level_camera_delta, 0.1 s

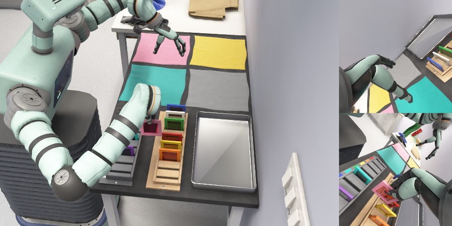R -65 809 803, 1 100 -1, 11 0 99, 1, tips 13 32 104, 17 45 105, 4 45 104. L -5 740 1079, 0 100 0, -99 0 11, 81, tips 13 10 103, 18 -89 104, 3 -90 105. Base. Camera 973, 0 70 72, 100 0 0

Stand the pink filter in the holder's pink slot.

R465500475500500501499t502515494i500489495m500496498 L500500500500500500500 B500500500
